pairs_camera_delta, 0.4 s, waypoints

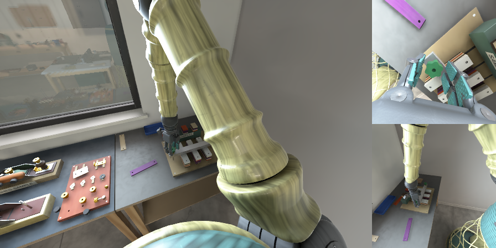R -82 150 838, 0 78 63, 59 -51 63, 50. Base. Camera 758, 0 -77 -63

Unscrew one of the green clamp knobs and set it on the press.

position x=+0 y=+0 z=-1 rotation rx=+0.3 ry=+34.5 rz=+27.9 | base forward=+0 left=+0 turn_left=+0.0
